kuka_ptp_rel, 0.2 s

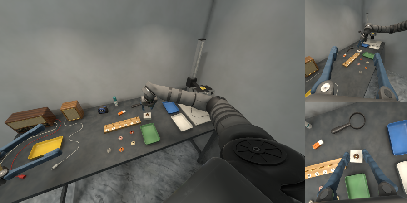R joints 56 53 -59 104 -164 102 32, 611 -342 98, 42 -14 -89, -33 -95 0, 44. L joints 12 54 -11 121 134 -51 127, 481 149 285, 34 -94 -7, -93 -32 -18, 124. Camera 92 -47 638, 65 -43 -63, -55 -84 0

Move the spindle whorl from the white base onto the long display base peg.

R: PTP_REL {A1 -0.34, A2 -0.20, A3 -1.34, A4 -0.79, A5 0.26, A6 -2.12, A7 1.47}
